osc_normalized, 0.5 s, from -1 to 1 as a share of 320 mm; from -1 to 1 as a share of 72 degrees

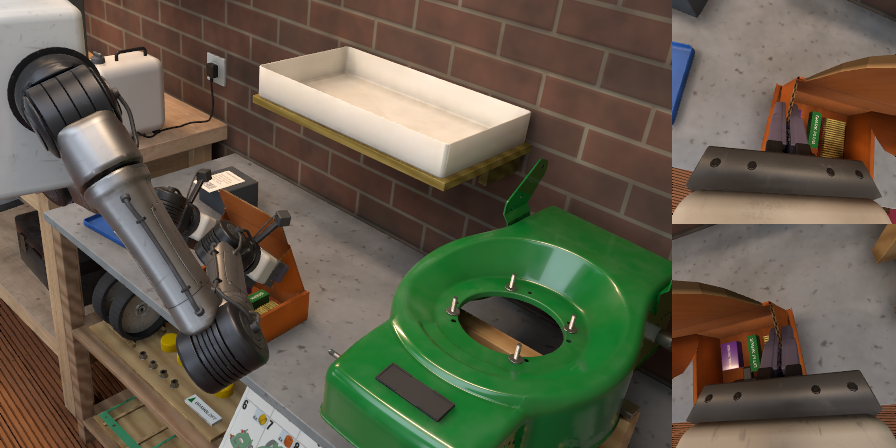R 420 -149 152, 77 16 -62, 18 -98 -3, 2. L 374 31 152, 75 24 -62, 33 -94 3, 2. Base. Camera -203 -1199 960, 51 71 -49, 83 -55 8

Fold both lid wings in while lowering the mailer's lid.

[-0.059, -0.022, -0.086, 0.046, -0.245, 0.026, 0.99, -0.061, -0.011, -0.085, 0.074, -0.233, -0.031, 1.00, 0.000, 0.000, 0.000]
